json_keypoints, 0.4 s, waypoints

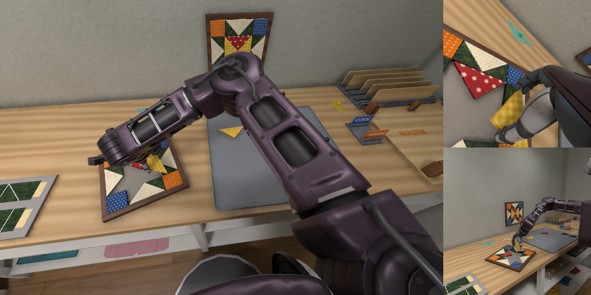R 488 103 66, 0 -1 -100, 98 -22 0, 65, tips 12 0 105, 20 76 105, 5 80 105, -9 34 53, -18 33 48. Base. Head -17 52. Camera 125 -16 518, 59 -19 -78, -29 -96 1
{"arm": {"points": [487.8, 104.3, 186.0, 446.0, 112.7, 66.0, 529.3, 94.3, 66.0], "thumb": [12.5, -0.1, 104.8], "index": [19.8, 75.8, 105.4], "middle": [4.7, 79.8, 105.1], "ring": [-8.6, 33.8, 52.8], "little": [-18.2, 32.8, 47.7]}, "base": [0.0, 0.0, 0.000], "head": [-0.299, 0.900]}

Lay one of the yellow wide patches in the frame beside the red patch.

{"arm": {"points": [486.1, 97.6, 187.5, 451.6, 105.4, 67.5, 520.6, 90.2, 67.5], "thumb": [12.5, 2.5, 104.4], "index": [19.9, 75.1, 105.5], "middle": [5.4, 78.2, 105.1], "ring": [-8.7, 33.9, 52.6], "little": [-18.0, 32.8, 47.6]}, "base": [6.2, 47.4, -0.082]}
